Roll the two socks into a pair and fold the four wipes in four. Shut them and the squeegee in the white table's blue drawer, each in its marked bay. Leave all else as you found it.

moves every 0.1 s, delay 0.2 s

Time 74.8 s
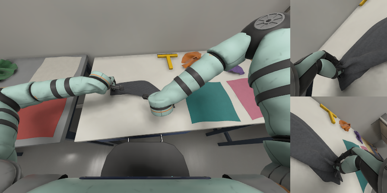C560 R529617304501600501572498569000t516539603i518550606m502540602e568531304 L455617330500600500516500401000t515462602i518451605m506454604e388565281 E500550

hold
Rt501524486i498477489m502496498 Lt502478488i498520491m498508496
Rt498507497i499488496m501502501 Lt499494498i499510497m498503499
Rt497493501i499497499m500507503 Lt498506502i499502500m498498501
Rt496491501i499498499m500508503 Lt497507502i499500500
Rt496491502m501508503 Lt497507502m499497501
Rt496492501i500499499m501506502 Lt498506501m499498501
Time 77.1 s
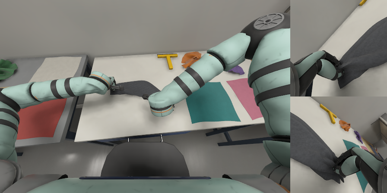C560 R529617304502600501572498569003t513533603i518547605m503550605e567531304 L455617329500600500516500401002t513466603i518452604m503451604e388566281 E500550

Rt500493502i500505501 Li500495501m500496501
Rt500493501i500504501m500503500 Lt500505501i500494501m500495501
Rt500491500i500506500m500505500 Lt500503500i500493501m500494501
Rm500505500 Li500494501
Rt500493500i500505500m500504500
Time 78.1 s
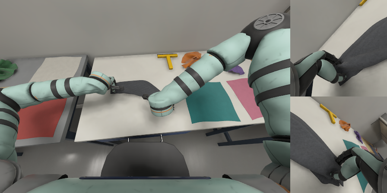C560 R529617304502600501572498569031t512518604i518561605m503560605e567531304 L455617330500600500516500401026t512479604i518440605m504440605e388566281 E500550

Rt502522495i499486497m500493498 Li500499500m500500501
Rt503531489i499480494m500490497 Li500500501
Rt502521493i500486496 Li500501500m500501500
Rt501509497i500494498m500496499 Lt500503500i500499500m500499500
Rt500503499i500497499m500501500
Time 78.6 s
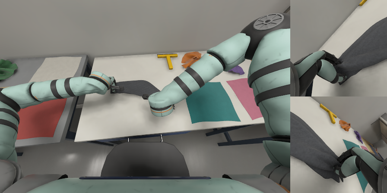C560 R529617304501600501572498569003t514536600i517550603m503552603e567531304 L455617330500600500516500401028t512479604i518439606m504439606e388566281 E500550

Rt499491502i500505501m500505501
Rt498483504i500510502m500508502
Rt498482504i500511502m500507502
Rt499486502i500506501
Rt500490501
Rt500492500
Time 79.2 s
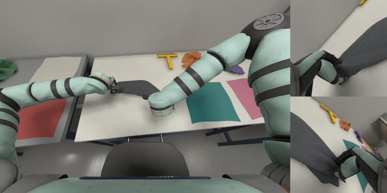C560 R529617304502600501572498569022t513524604i517559605m503559605e567531304 L455617330500600500516500401031t512482604i518439605m504439605e388566281 E500550

Rt500493500i500501500m500501500 Lt501502500i500497500m499497500
Rt500493500i500503500m500503500 Li500496500
Rt500495500 Lm499497500
Lt500501500
Rt500496500i500503500m500503500 Lt500503500i500495500m500496500
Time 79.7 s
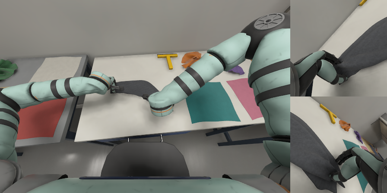C560 R529617304501600501572498569035t512513604i517561605m503561605e568531304 L455617330500600500516500401033t513483604i518437605m503437605e388566281 E500550

Lt500503500m501496500
Rt501497500 Lm501496500
hold
Rt501497500i500503500m500503500 Lt500503500i500496501m500496501
Lt500503500i500496501
Rt500496500i500503500m500503500 Lt500504500i500495500m500496501
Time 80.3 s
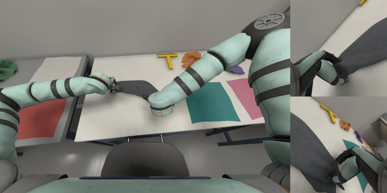C560 R529617304501600501572498569043t513510604i518566605m503566605e568531304 L455617330500600500516500401042t513487604i518433605m504432605e388566281 E500550

Rt500495500i500503500m500503500 Lt500504500i500495500m500495500
Lm500496500
Li500497500
Lm500499500
Rt500499501 Li500499499m500501500
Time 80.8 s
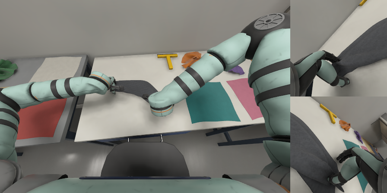C560 R529617304501600501572498569052t513505604i518570605m503570605e568531304 L455617330500600500516500401053t513492604i518427606m504426605e388566281 E500550

Rt500500501 Li500500499
Rt500501501 Li500501499
Rt500501500 Lm500502500
R501499499t500501500 L501498499i500501500
R501492499t500501500e500491499 L501492499i500501500m500502500
R501485498500499501500t500502500e498481496 L501484499i500501501m500502500
R501480498500497501500 L500479499i500501501
R501478498499495501500 L499478498500501500500
R504481498499491500500 L498481498500502500500i500501500
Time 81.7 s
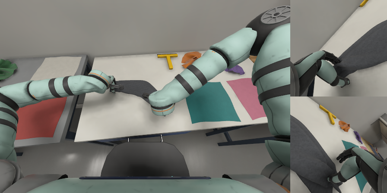C560 R529614303501600501572499570051t513507605i518570605m503570605e568526303 L455614329500600500516500401051t513492604i518428605m504429605e388564281 E500550

R507484499500487500500 L495483499500502500500
R510486500500486500500 L491485498500502500500
R513487501500486500500 L487487498500502501500
R517489501500486500500e525484486 L483488498500502501500
R517491500500486500500e500458480 L480490497500502500500
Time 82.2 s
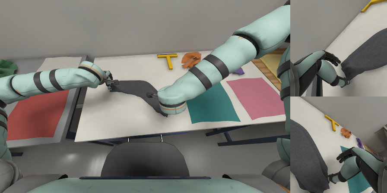C560 R531605303500600500557500582050t513508605i518570605m503570605e575516299 L452605329501600500513500401050t513492604i518429605m504429605e385557280 E500550

R513494499500490500500e459436475 L477492497500502500500
R507495499e458455481 L475494497500502500500
Re483484492 L484496498
L496498499
hold
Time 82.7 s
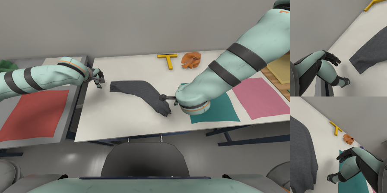C560 R539601304500600500540500592050t513508605i518570605m503570605e569495289 L441600329500600500509500400050t513492604i518429605m504429605e376551270 E500550

hold
hold
hold
R500498498e493498498
Re490495497 L500499499
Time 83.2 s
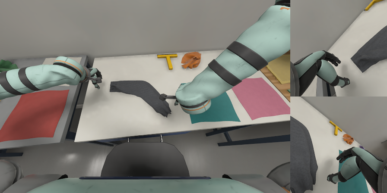C560 R539601304500600500540500592050t513508605i518570605m503570605e567495288 L440600328500600500509500400050t513492604i518429605m504429605e375550269 E500550

R500498499
hold
hold
hold
B497497504
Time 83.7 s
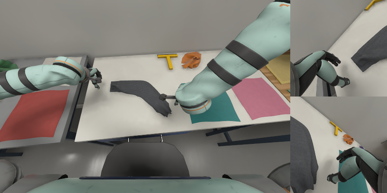C560 R538601304500600500540500592050t513508605i518570605m503570605e565493288 L440600328500600500509500400050t513492604i518429605m504429605e376550269 E500550

B490490516
B480479532
B471469545
B464462554
B462459559
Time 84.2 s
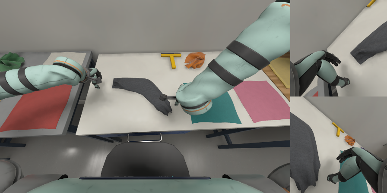C560 R539601303500600499540501592050t513508605i518570605m503570605e567492286 L440601327501600499509499400050t513492604i518429605m504429605e377550271 E500550

B464461557
B468466550
R499501504 B476474538
L498501502 B486485523
hold
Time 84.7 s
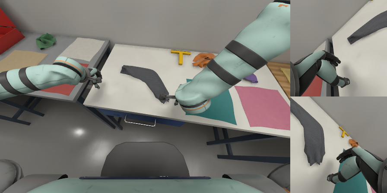C559 R538601305500600500540500592050t513508605i518570605m503570605e564493290 L439600329500600500509500400050t513492604i518429605m504429605e374550274 E500550

hold
hold
hold
hold
hold
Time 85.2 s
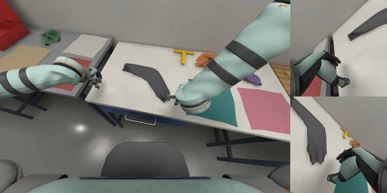C560 R539601304500600499540501592050t513508605i518570605m503570605e566493287 L440601328500600499509499400050t513492604i518429605m504429605e376550268 E500550

hold
hold
R500491504500498500500 L500499500
R500481509500496500500
R501473513500494500500e527487482
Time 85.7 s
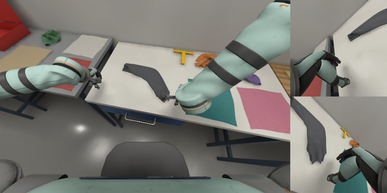C560 R539601304500600500540500592050t513508605i518570605m503570605e565493288 L439600328500600500509500400050t513492604i518429605m504429605e376550269 E500550

R501467516500492500500e538491481
R501465518501491500500e541495481
R501466517501492500500e537500483
R501473514500494500500e529504488
R500481510500496500500e520505493
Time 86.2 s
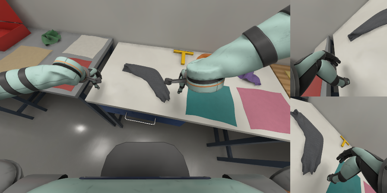C560 R538585313500600500527500596050t513508605i518570605m503570605e580487278 L439600328500600500509500400050t513492604i518429605m504429605e375550269 E500550

R500490504500498500500
hold
hold
hold
R501499499
hold
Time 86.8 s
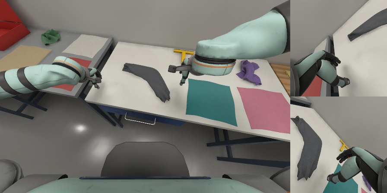C560 R538578317500600500522500598050t513508605i518570605m503570605e590488273 L439600328500600500509500400050t513492604i518429605m504429605e375550269 E500550

R502499500
hold
hold
R501499499
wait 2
R499500498499500502500
R495503495497502505500
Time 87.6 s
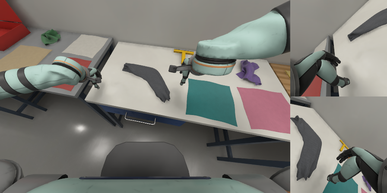C560 R539578317500600500522500598050t513508605i518570605m503570605e590488273 L439600328500600500509500400050t513492604i518429605m504429605e375550269 E500550

R490508491493505509500e501506507
R484512486489508514500e501508509
R477513482485512519500e503512511
R470513479482516524500e505517513
R464511477478520528500e506520514
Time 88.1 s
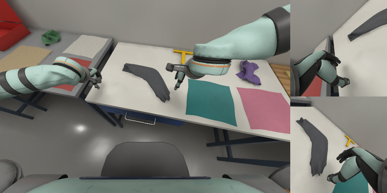C560 R532583312482598488530517594050t513508605i518570605m503570605e591491276 L439600328500600500509500400050t513492604i518429605m504429605e376550269 E500550

R459506476473525531500e506523515
R455498478468530534500e509527515
R452489483464535537500e511530514
R453480492460540538500e513534513
R457473504455544538500e514537512
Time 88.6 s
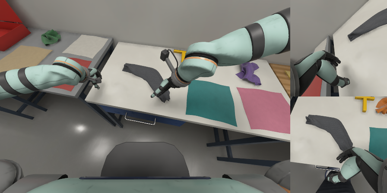C560 R508585300424558471539576552050t513508605i518570605m503570605e593502283 L439600328500600500509500400050t513492604i518429605m504429605e376550269 E500550

R465468518451547538500e515540510
R477468533447550538500e517544507
R491472546443551538500
R503479549440551537500
R512487542439549536500e512535500
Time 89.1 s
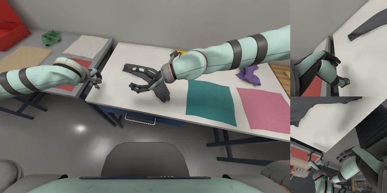C560 R488568313407491537474586456050t513508605i518570605m503570605e599521289 L439601328500600500509500400050t513492604i518429605m504429605e376551269 E500550

R518496532440546535500e510532499
R523507524441544532500e507528499
R527516517444542530500e506525498
R531526508447541527500e506525497
R532530499451540523500e504522497
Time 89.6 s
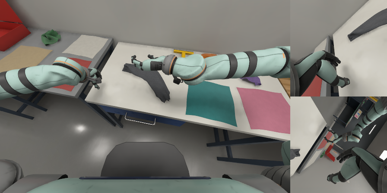C560 R499568334470533589405486473050t513508605i518570605m503570605e605537289 L439600328500600500509500400050t513492604i518429605m504429605e375550269 E500550

R531532491455537518500e504520496
R529531485460534514500e504518496
R526529480465532511500e503517496
R523525478470528508500e502515496
R521520478474524505500e502512496
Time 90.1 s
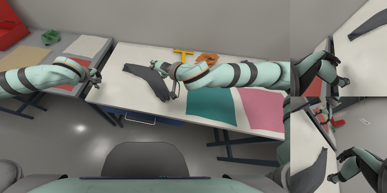C560 R516587329497590544429467562050t513508605i518570605m503570605e608548287 L439600328500600500509500400050t513492604i518429605m504429605e375550269 E500550

R518516479479520502500e501510498
R514511481484516501500e501508498
R511507485488512500500e501506498
R507505490492507500500e500504499
R504502494496504500500e500502500
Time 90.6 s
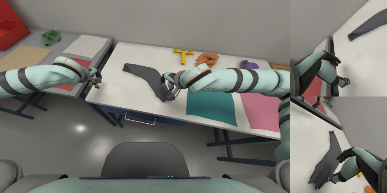C560 R526597317500600506462495592050t513508605i518570605m503570605e610555284 L439600328500600500509500400050t513492604i518429605m504429605e375550269 E500550

Re500501500
hold
hold
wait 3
R499498499
hold
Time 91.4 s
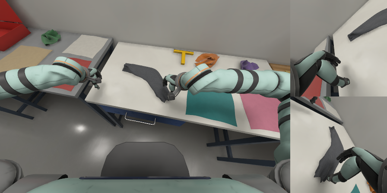C560 R527598315500600500467500594050t513508605i518570605m503570605e610556284 L439600328500600500509500400050t513492604i518429605m504429605e375550269 E500550

hold
R500509499
R500520500501500500500
R499527501
R499530501502500501500
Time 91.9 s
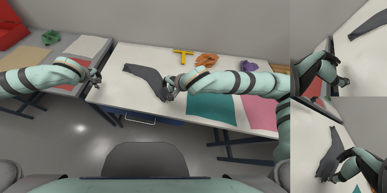C560 R527601315500600500467500594050t513508605i518570605m503570605e610557284 L439600328500600500509500400050t513492604i518429605m504429605e375550269 E500550

R500527500502500501500
R500521500502500501500
R500515500
R500511499
R500506499
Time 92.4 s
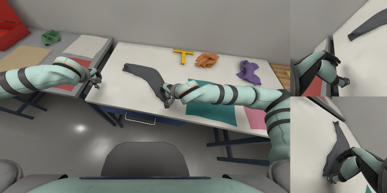C560 R527616316499600503467497594050t513508605i518570605m503570605e609568281 L439600328500600500509500400050t513492604i518429605m504429605e375550269 E500550

R500503499
hold
Rm501501500
hold
Rt500500499
hold
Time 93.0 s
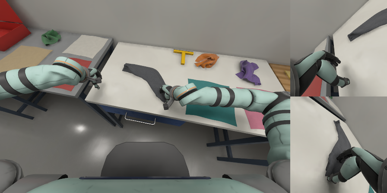C560 R526618317499600504467496594050t513508605i517570605m503570605e609571280 L439600328500600500509500400050t513492604i518429605m504429605e375550269 E500550

Rt500502500i500498501m500498501
Rt500507500i500496500m500498500
Rt501518499i500488499m500494500
Rt502526495i500482497m500491499
Rt502523495i500482497m500490499
Rt500511497i500488498m500492499
Rt499502500i500495500m500495500
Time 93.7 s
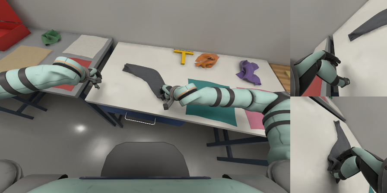C560 R526618317498600504467496594020t514528602i518558604m503563604e609571280 L439600328500600500509500400050t513492604i518429605m504429605e376550269 E500550

Rt499495502i500501501m500499501
Rt499488503i500507502m500504502
Rt499484503i500510502m500506502
Rt499487502i500511501
Ri500511501m500506501
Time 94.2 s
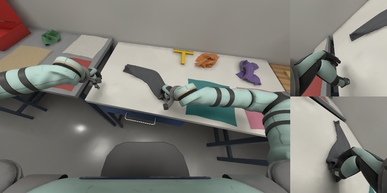C560 R526618316498600504467496594017t513526603i517554604m503558604e609571280 L439600328500600500509500400050t513492604i518429605m504429605e375550269 E500550

Ri500509501m500505501
Rt500498500i500507501m500505501
Rt500501500i500501501m500500501
Rt501507499i500497500
Rt501516497i500491499m500496500
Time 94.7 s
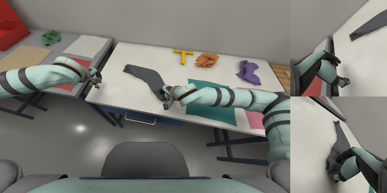C560 R526618317498600504467496594035t512516604i517564605m503563604e609571280 L439600328500600500509500400050t513492604i518429605m504429605e376550269 E500550

Rt502523494i500486497m500494499
Rt502524492i500483496m500491498
Rt502518493i500486496m500492498
Rt501509497m500494499
Rt500506498i499493498
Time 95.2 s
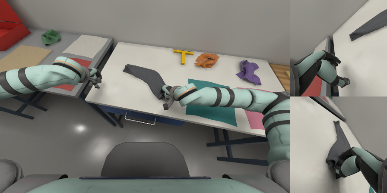C560 R526618317498600504467496594002t514539599i518551603m503555603e609571280 L439600328500600500509500400050t513492604i518429605m504429605e376550269 E500550

Rt501507498i499491498m500496500
Rt501508497i499490497
Rt501511495i500488496m500495499
Rt502516492i500484494m501493498
Rt503519489i499482492m501491497
Rt503523486i499479490m501490496
Rt504524485i500478490m500490496
Rt505524485
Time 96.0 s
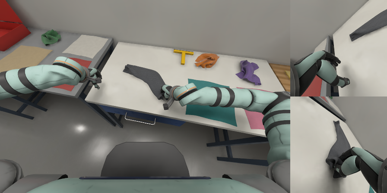C560 R526618317498600504467496594000t513539600i514551604m504550603e609571280 L439600328500600500509500400050t513492604i518429605m504429605e376550269 E500550

Rm500490496
Rt503525484i500477489
Rm501490496
hold
Rt503526484
Rm500490495
R501501499i500476488
R501497500498500499500t503526483
R500493500496500498500
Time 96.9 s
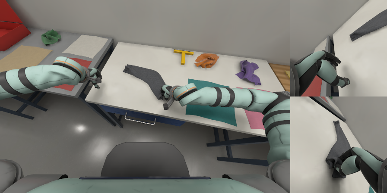C560 R526618317498600504467496594000t514540601i516551604m504549604e609571280 L439600328500600500509500400050t513492604i518429605m504429605e376550269 E500550

R499488502494500498500t503526483
R499484504493500498500
R498485505492500497500
R498487507490500496500
R497488509487500495500
